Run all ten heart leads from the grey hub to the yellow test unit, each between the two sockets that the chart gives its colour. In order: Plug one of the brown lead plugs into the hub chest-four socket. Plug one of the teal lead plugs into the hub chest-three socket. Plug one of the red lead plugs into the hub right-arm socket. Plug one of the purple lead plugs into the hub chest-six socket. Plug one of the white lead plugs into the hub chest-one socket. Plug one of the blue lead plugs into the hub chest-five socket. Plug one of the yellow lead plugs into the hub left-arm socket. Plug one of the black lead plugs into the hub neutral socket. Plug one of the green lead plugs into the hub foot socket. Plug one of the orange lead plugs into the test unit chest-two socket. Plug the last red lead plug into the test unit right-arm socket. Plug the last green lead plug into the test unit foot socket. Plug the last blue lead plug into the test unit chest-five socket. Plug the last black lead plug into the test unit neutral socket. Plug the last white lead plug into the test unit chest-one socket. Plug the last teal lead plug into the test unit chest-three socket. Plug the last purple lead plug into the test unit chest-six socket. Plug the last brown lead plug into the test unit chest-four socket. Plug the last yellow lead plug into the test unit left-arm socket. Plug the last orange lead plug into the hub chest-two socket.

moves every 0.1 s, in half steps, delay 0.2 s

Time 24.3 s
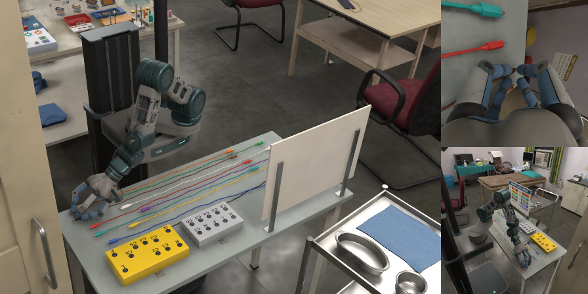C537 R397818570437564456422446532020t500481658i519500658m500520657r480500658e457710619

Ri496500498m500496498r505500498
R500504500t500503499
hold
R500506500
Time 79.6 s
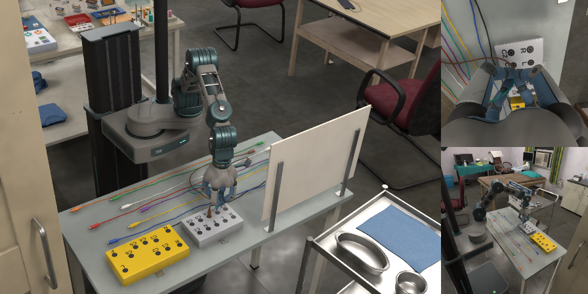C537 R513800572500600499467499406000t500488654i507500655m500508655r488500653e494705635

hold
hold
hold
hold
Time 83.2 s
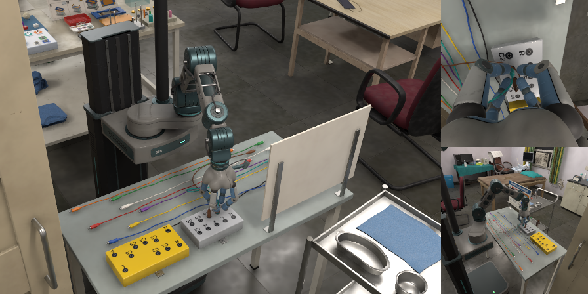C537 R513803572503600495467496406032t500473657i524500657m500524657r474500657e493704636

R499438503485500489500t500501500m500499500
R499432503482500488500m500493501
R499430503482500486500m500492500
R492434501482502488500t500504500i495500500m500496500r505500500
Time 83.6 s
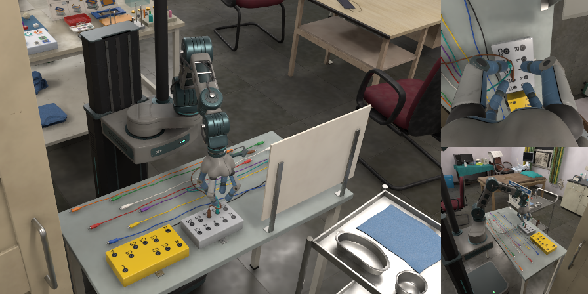C537 R513791572509599487466491406049t500469657i530500657m500538657r469500658e490700644

R461452500482512492500m500495500
R426474498480524493500t500505500m500495500r505500500
R399492498476536494500t500504500i497500500r504500500
R388500498472542494500m500495500r502500500
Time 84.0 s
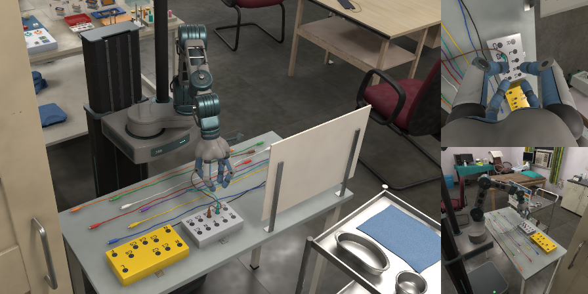C537 R508779572515595472460480411038t500473657i526500657m500530657r473500658e485695655

R387506501469546497500i497500499m500497499r503500499e477494558
R389510500469548497500t500505498i491500497m500491497r509500497e480498548
R391512501471548498500t500500501i500500501m500498500r501500500
R392516497472550500500t500499501i502500501r498500501
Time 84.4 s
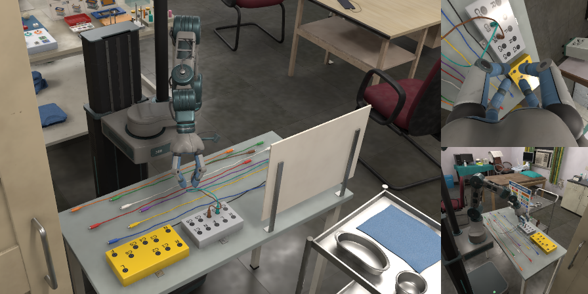C537 R485779571507586450434466432030t500476657i523500657m500525657r477500657e480692668

R392520497475552503500
R390520497478552504500t500499500
R389524496483554506500
R386530494486554508500
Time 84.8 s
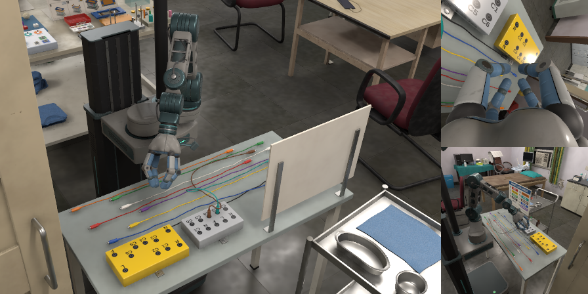C537 R462782571487575436416457467028t500476658i523500657m500523657r477500657e478692672

R386536493489554511500
R381544492494556511500
R385558491495554510500
R394570492497548510500e484550386
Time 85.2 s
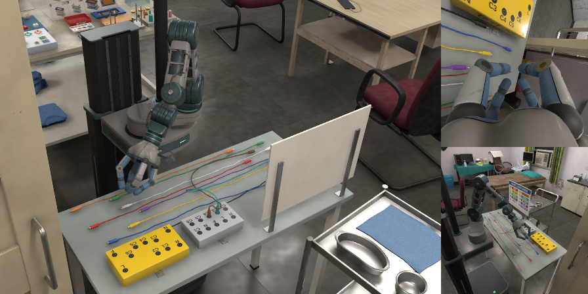C537 R437788570458568440413451505028t500476658i524500657m500523657r476500657e478694661

R425570495498532507500
R461562498500514506500
R485540499501504504500
R495518498
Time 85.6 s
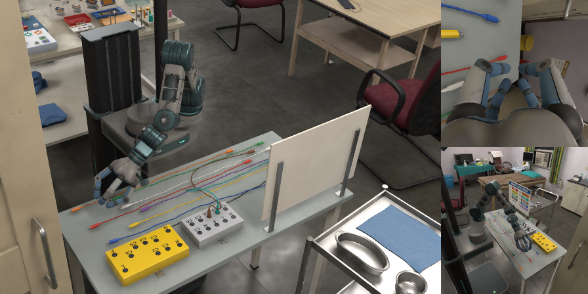C537 R418802570440565453420447529028t500476658i524500657m500523657r476500658e474702640

hold
R500502500
hold
hold
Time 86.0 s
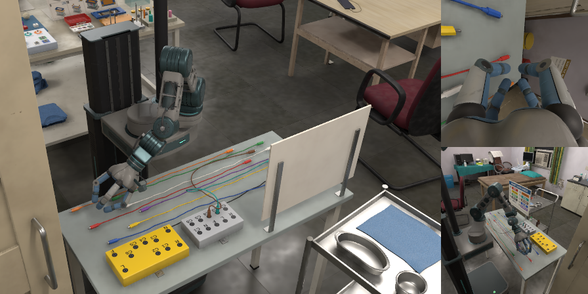C537 R416805569438564454421446530028t500476658i524500657m500523657r476500658e473705635

hold
R495510487500502500500
R485520473
R479534463500502500500
R477542464500502500500
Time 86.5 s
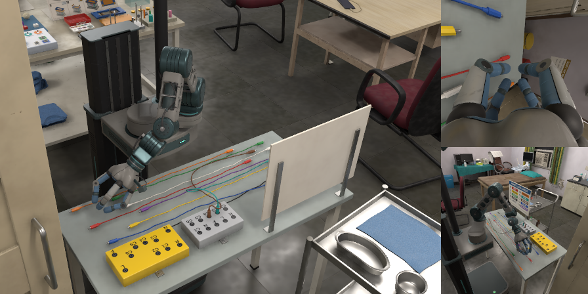C537 R416806569438564454422446530028t500476658i524500657m500523657r476500658e473706633

R485542473500502500500
R492534486
R499522496
R498512501
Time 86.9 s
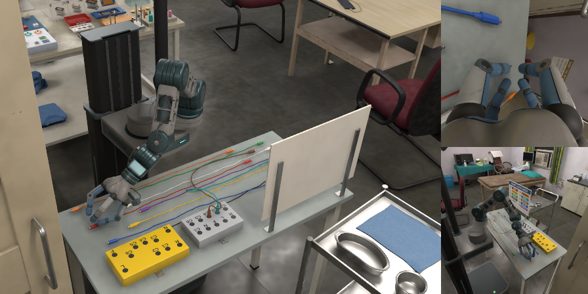C537 R412814562437564456422446531028t500476658i524500657m500523657r476500658e470713623

R500506500
R500504500t500505500i495500500m500496500r505500500
R500504500
R500504500t500505500i495500500m500496500r505500500
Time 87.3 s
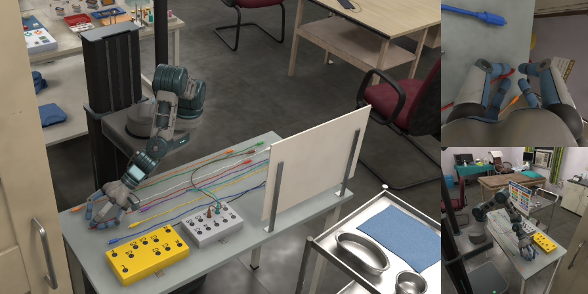C537 R411817561437564456422446531028t500476658i524500657m500523657r476500658e470715621

R500504500t500504500i495500500m500496500r505500500
R500504500t500501499i499500499m500499500r502500499
Rt500503498i496500498m500497498r504500497
R500504500
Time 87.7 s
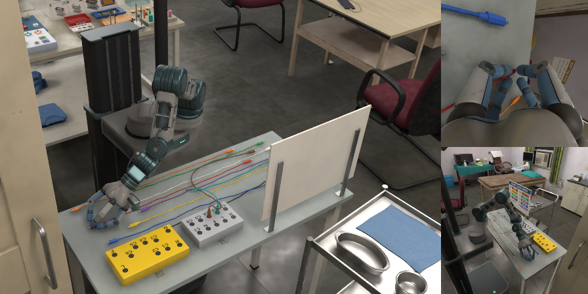C537 R411818561437564456422446531019t500481658i518500658m500519657r481500658e470716621

R500504500r504500498
R500504500r503500499
hold
R500506500
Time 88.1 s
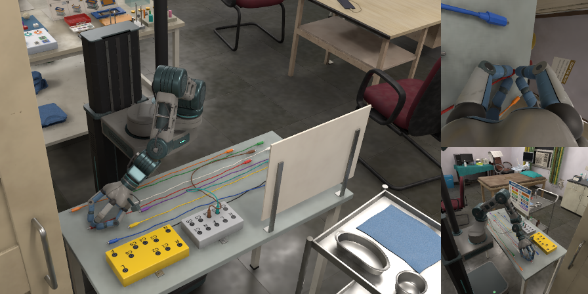C537 R411818561437564455422446531015t500482657i515500656m500516655r482500656e470716620

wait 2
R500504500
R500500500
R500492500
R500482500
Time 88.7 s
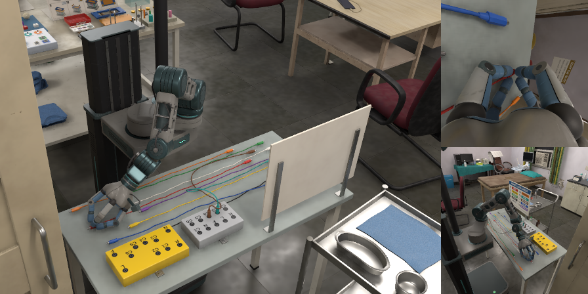C537 R411818561437564456422446531014t500483657i515500656m500516655r482500657e470716620

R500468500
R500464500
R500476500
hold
